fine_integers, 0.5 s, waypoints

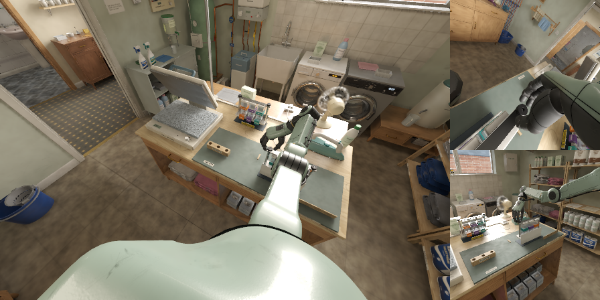R 723 125 256, 0 0 -100, -38 93 0, 33, tips 19 30 149, 31 82 150, 8 83 150, -13 48 80. Base. Camera 95 40 944, 54 33 -78, 53 -85 0
72257,12540,25642,-6019,30831,13,3338,1941,2988,14872,3129,8207,15023,785,8266,15004,-1328,4837,7981,0,0,0

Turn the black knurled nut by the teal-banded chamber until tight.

72173,12493,25670,-5509,30922,4,2203,1941,3488,14872,3029,7607,15023,784,7676,15008,-1322,4796,7942,-7,0,-2
